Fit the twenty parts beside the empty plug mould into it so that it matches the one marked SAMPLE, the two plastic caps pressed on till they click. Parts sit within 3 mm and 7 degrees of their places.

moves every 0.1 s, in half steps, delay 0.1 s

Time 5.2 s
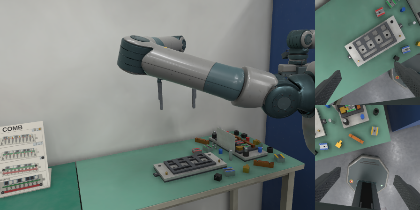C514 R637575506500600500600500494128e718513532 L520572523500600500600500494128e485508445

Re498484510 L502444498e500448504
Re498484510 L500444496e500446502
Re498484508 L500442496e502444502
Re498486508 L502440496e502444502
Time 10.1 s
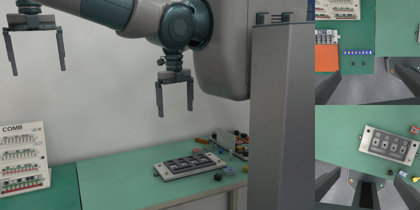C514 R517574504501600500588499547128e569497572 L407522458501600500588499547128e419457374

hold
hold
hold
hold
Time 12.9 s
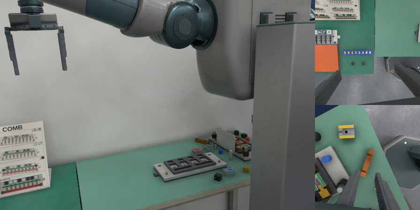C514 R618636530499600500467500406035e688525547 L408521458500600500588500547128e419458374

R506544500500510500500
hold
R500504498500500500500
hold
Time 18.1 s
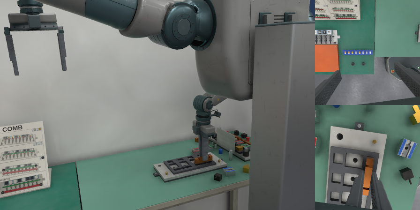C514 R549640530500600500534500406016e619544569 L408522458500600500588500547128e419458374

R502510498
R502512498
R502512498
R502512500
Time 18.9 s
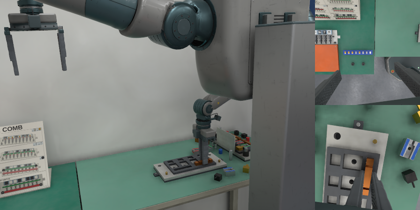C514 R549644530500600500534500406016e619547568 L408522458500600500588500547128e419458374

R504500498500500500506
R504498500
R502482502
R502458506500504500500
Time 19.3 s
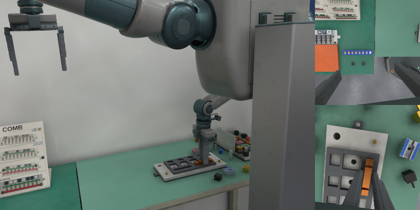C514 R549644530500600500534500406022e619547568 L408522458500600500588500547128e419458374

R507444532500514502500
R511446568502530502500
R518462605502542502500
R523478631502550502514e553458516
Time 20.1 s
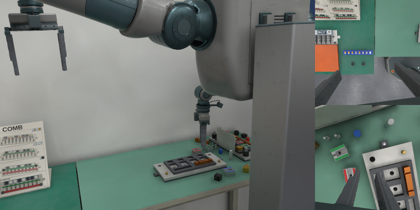C514 R554634566499600502486502401036e634535572 L408521458500600500588500547128e419458374

R524502653504556504500
R524506651504556504500
R524518645504554504500
R523530633504552504500e480508499
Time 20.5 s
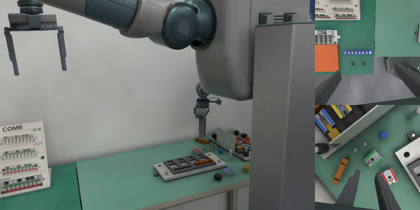C514 R558635593498600504454503411036e636534572 L408521458500600500588500547128e419458374

R518540601504542504500
R512546564504530502500
R505538530504516502500
R504522510
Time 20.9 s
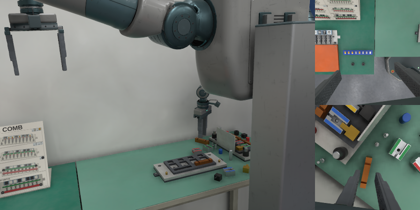C514 R561642607498600505436503423036e632537572 L408522458500600500588500547128e419458374

hold
hold
hold
hold
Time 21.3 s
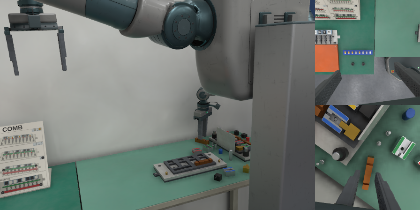C514 R561643607498600506436503423036e632537571 L408522458500600500588500547128e419458374

hold
R500498498
R500498498500502500500
hold
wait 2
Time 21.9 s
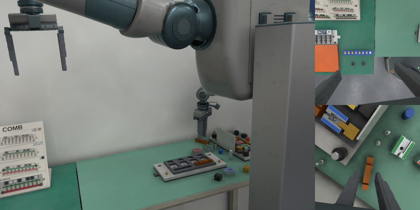C514 R561643607498600506435503424036e632537571 L408522458500600500588500547128e419458374

R502512500500502500500
R502524500500504500500
R502528500
R502522500
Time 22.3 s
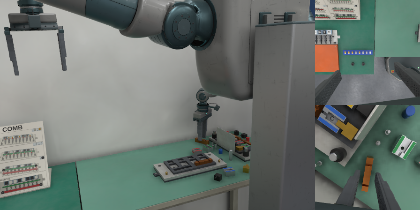C514 R561647607498600506434503425036e630539571 L408522458500600500588500547128e419458374

R502512500
R502506498500500500464
hold
hold
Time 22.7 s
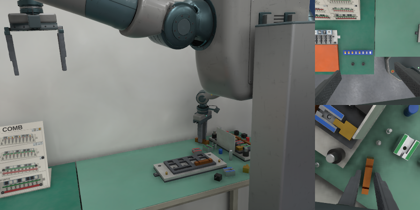C514 R560649608498600506434503425017e629540570 L408522458500600500588500547128e419458374

hold
R502494498
R500472492500496500500
R495446484500490500500
R482426453500478500500
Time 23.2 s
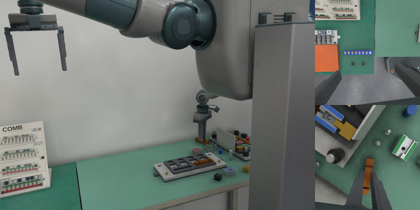C514 R560647607498600506435503424016e630540571 L408522458500600500588500547128e419458374

R469422419498468500500
R456436384498460500500
R447454366496456500500
R443474358496452500500e466502505
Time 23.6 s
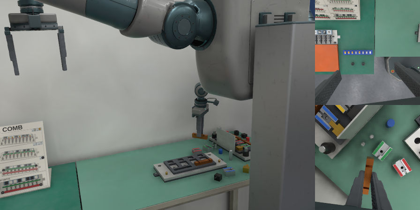C514 R554635592497600506451503413016e633534573 L408521458500600500588500547128e419458373

R442488354496452500500e452510502
R442494354496450500500e444514500
R444496354496450500500
R444496354498450500500
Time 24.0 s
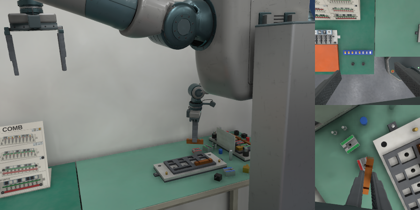C514 R542633564496600502482502402016e624537573 L408522458500600500588500547128e419458374

R444498352498452502500
R444500352498452502500
R443504356498454502500
R447510366498456502500e405530474
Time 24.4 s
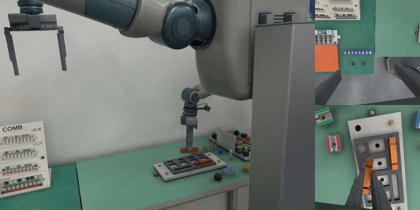C514 R531633539495600501511501401016e610542570 L408522458500600500588500547128e419458374

R453516380498460502500e411528473
R467526413498468502500
R482532445498476502500
R495526476
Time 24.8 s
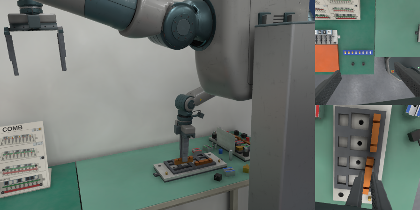C514 R524638522495600499532500405016e598547565 L408522458500600500588500547128e419458374

hold
hold
hold
hold
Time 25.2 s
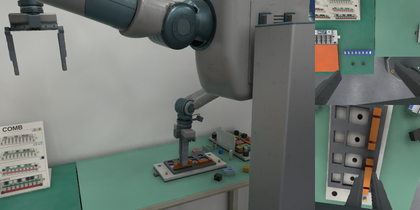C514 R524640521494600498534500406016e597548565 L408521458500600500588500547128e419458374

hold
R500500498
R500506498
R500510500
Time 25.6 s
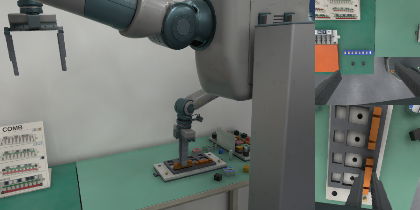C514 R523640521494600498534500406016e597548565 L408522458500600500588500547128e419458374

R502510500
R502510500
R502510498
R502510498
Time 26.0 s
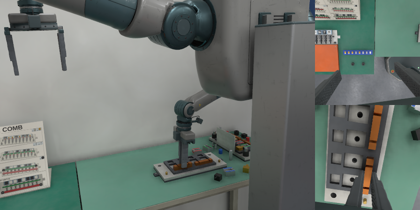C514 R523642521494600498534500406016e597550564 L408522458500600500588500547128e419458374

R502506498
hold
hold
R504502500500500500510
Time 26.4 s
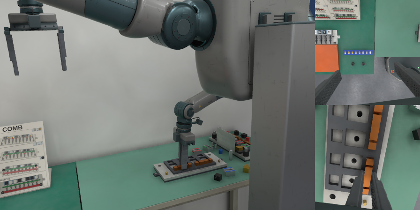C514 R523644521494600498534500406016e597550563 L408521458500600500588500547128e419458374

R504502500500500500506
hold
hold
R502484498
R502460500
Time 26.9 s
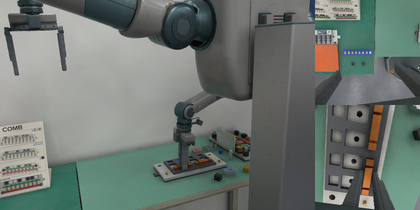C514 R523644521494600498534500406022e597551563 L408522458500600500588500547128e419458374

R514432507
R535410515
R563408530500500498500
R592418546e584434545
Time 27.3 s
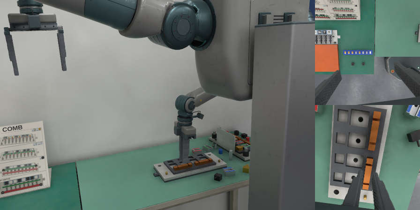C514 R525634522494600498534501406022e599546567 L408522458500600500588500547128e419458374

R614440556500500498504e611436540
R628460561500500498500e629440531
R634478563
R634488565500500496500
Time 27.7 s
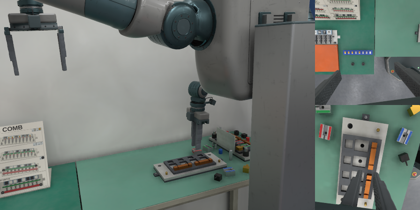C514 R543623531495600499534501406026e618535574 L408522458500600500588500547128e419458374

R634496565
R634498565e641448487
R636500567
R634498567500500498500
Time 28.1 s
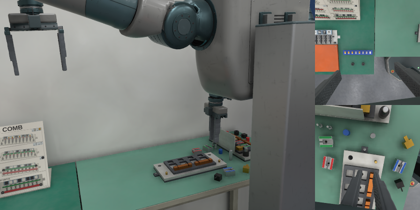C514 R569621544496600499534500406026e650524572 L408522458500600500588500547128e419458374

R636500567
R636500567500500496500e620448455
R636500567e612446450
R634498565e602448446
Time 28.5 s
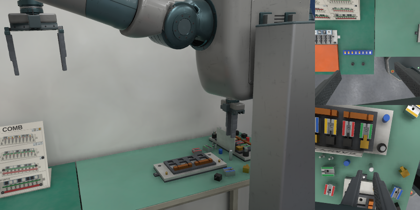C514 R593621556498600499534499406026e672515564 L408521458500600500588500547128e419458374

R634504565502500498500e592456443
R634510565e582462443
R630522565502500498500
R626538563
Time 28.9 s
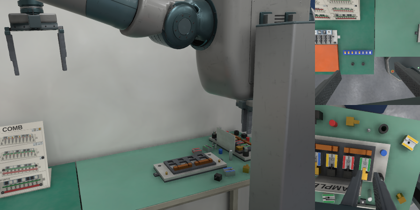C514 R613622566498600499534500406026e685509556 L408522458500600500588500547128e419458374

R610560554
R588580543500500498500
R559586528
R531576515502500498500
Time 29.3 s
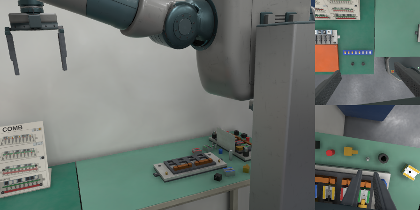C514 R634634576499600499534499406026e691509551 L408521458500600500588500547128e419458374

R514552505
R506526498
hold
hold
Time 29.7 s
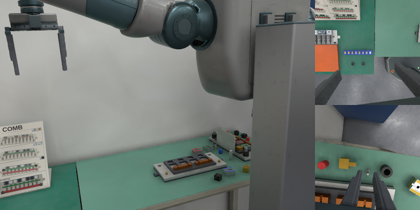C514 R637643578500600499534499406026e689513552 L408521458500600500588500547128e419458374

R500500498
hold
R498506500
R498516500e486506511
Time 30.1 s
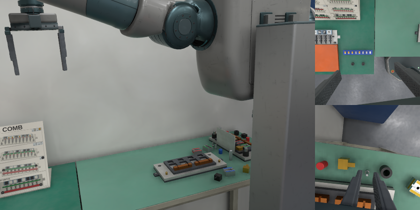C514 R637643578500600500534500406026e688513552 L408521458500600500588500547128e419458374

R498522500
R498522500
R500516498
hold
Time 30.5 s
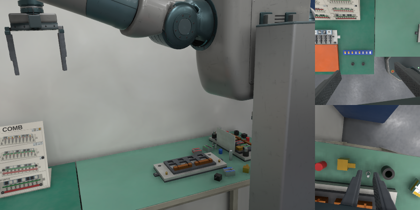C514 R637646578500600500534500406026e686514554 L408521458500600500588500547128e419458374

R500502498500500500474
hold
hold
hold
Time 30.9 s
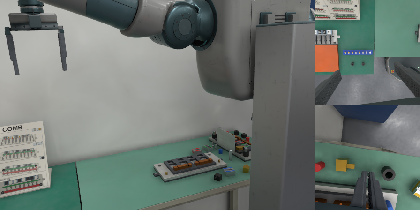C514 R637648578500600499534499406006e686515554 L408521458500600500588500547128e419458374

R500486500
R500460498
R492426496
R480394487
